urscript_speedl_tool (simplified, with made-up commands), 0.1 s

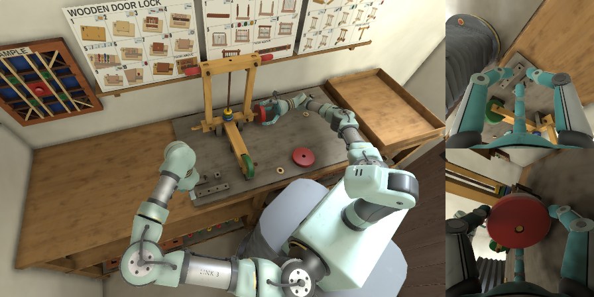R 222 895 843, -95 8 -30, 13 98 -12, 104, tips 0 -61 147, 52 29 146, -51 29 147. L -117 790 347, 0 100 0, -100 0 3, 28, tips 0 22 146, 19 -11 146, -19 -11 146. Base. Camera 1780, 1 83 56, 100 -2 0

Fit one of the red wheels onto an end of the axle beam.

right: speedl(in_tool([0.000, -0.001, 0.024, 0.00, 0.00, 0.00]), a=5)
right: rq_move(96)
right: set_thumb([0.000, 0.000, 0.000])
right: set_index([0.000, 0.000, 0.000])
right: set_middle([0.000, 0.000, 0.000])
left: speedl(in_tool([0.000, 0.000, 0.000, 0.00, 0.00, 0.00]), a=5)
left: rq_move(206)
left: set_thumb([0.000, 0.000, 0.000])
left: set_index([0.000, 0.000, 0.000])
left: set_middle([0.000, 0.000, 0.000])
set_base([0.000, 0.000, 0.00])
